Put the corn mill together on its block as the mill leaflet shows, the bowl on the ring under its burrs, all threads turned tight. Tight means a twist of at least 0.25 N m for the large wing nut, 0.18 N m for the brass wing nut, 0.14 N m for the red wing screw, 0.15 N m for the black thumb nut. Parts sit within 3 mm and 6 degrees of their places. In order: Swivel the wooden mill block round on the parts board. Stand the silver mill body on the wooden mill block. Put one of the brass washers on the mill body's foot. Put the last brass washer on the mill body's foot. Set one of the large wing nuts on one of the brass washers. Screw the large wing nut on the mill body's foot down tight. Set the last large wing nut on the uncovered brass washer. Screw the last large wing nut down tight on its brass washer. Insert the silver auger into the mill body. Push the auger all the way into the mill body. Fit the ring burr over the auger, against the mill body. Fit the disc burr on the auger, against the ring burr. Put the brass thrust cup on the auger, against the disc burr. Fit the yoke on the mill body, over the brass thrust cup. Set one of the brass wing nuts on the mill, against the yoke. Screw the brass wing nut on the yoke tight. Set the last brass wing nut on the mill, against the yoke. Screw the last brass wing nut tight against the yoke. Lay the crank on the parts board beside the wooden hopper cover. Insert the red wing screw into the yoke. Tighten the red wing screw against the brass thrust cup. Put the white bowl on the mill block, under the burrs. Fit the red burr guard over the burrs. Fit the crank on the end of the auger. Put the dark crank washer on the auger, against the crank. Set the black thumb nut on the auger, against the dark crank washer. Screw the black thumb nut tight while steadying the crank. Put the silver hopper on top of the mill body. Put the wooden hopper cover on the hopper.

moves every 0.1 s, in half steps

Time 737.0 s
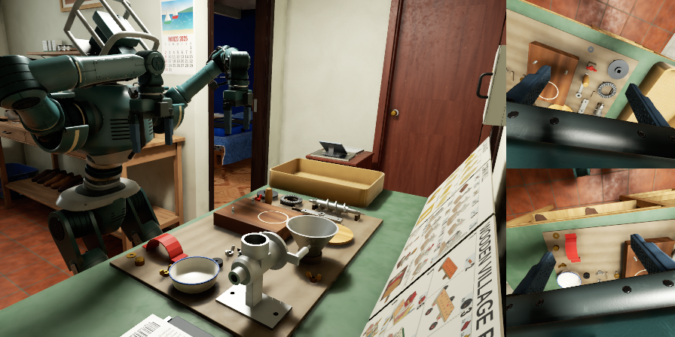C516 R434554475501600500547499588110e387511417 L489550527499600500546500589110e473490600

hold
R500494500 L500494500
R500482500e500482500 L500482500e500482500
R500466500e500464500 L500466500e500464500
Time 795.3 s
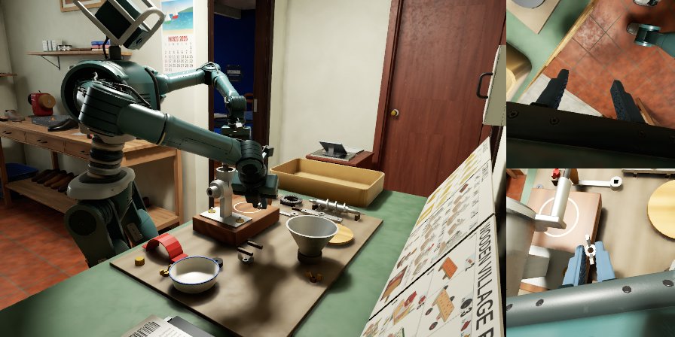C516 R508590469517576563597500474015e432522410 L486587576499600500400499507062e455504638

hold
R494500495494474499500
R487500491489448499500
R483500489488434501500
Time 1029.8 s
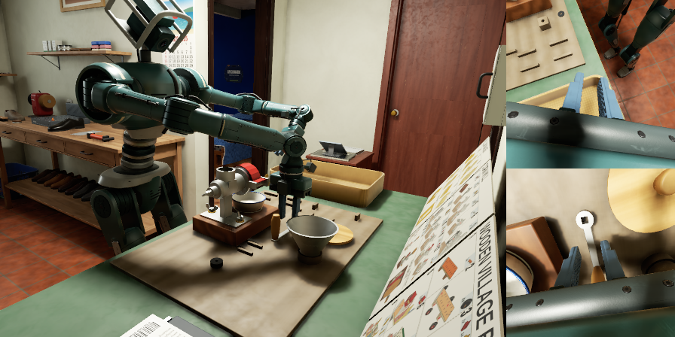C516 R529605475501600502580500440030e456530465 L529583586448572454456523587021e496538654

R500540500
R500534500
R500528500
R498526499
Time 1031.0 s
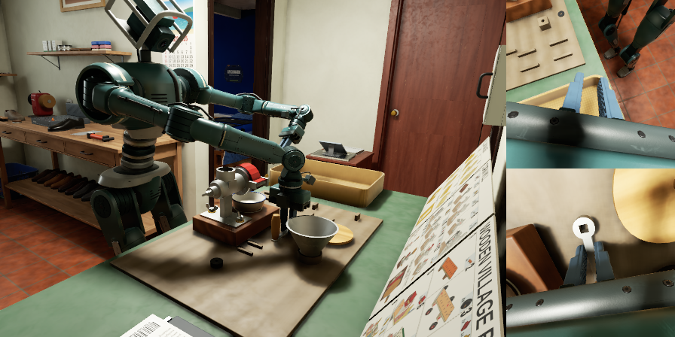C516 R529613476501600502579500439014e457536469 L529583586448572454456523587021e496538654

R501488498
R500476500
R500468500
R500468500
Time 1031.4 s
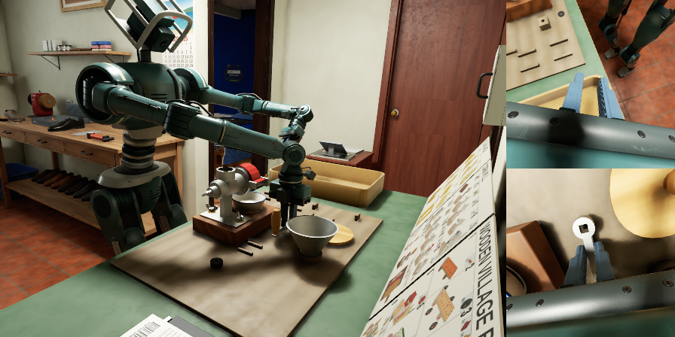C516 R529608475501600502579500439013e456534467 L529583586448572454456523587021e496538654

R500480500
hold
hold
R498484499
R493466496503500499500
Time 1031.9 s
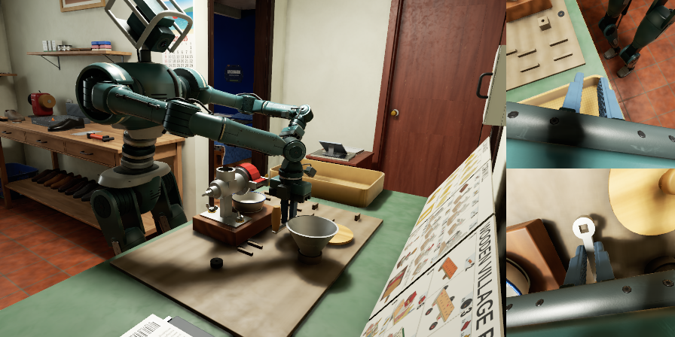C516 R529606475501600502579501439013e456532466 L529583586448572454456523587021e496538654

R486448488505500496500e476460456
R476440481508500493500
R459440465514500490500
R442446452520500488500
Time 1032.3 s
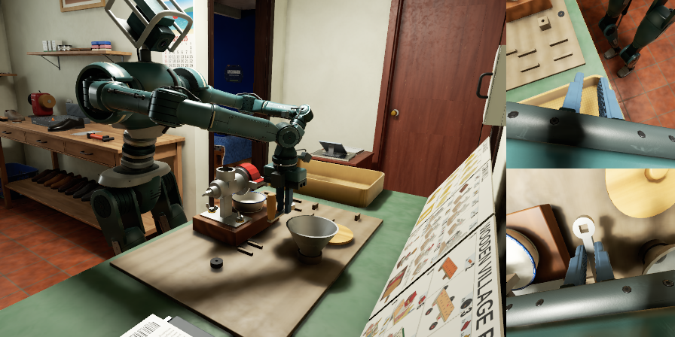C516 R525596473505600506580500439013e448524454 L529583586448572454456523587021e496538654

R432448444524500485500
R433448447526500484500
R434450450527500483500
R434454450530500482500
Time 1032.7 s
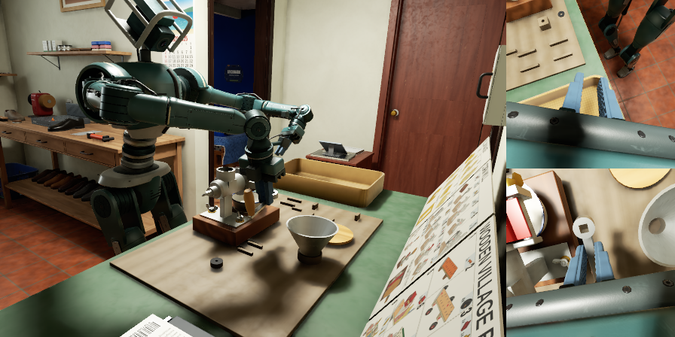C516 R512585461517596522579500439013e426522436 L529583586448572454456523587021e496538654

R429458450532500478500
R428462451534500477500
R426466457535498476500
R426470459538498475500
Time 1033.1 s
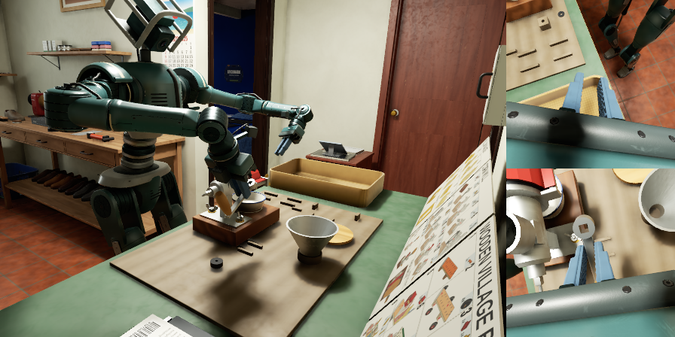C516 R495575450534582546580501440013e402524428 L529583586448572454456523587021e496538654

R425478463540500471500
R424486465543500469500
R424498472546500468500
R425510479549498467500
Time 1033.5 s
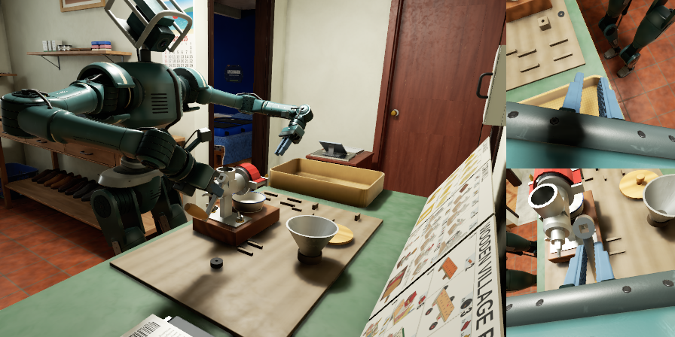C516 R479572443549556567580502440013e382528427 L529583586448572454456523587021e496538654

R430526491552500466500
R442538503550500465500
R455552513543500469500
R470556523537500472500
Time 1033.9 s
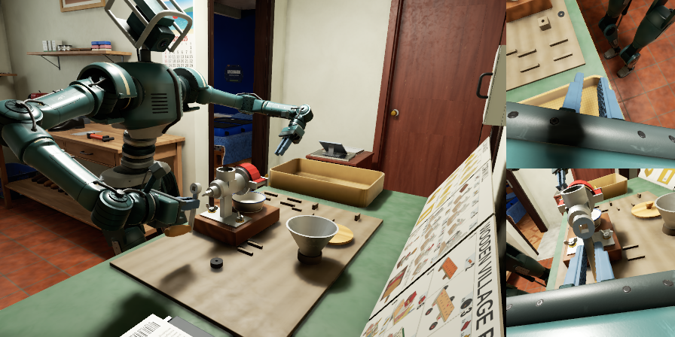C516 R467580442558517580581503441013e377534429 L529583586448572454456523587021e496538654

R490544533526500480500e525538504
R506528539515500488500
R521512538508500493500
R521506533
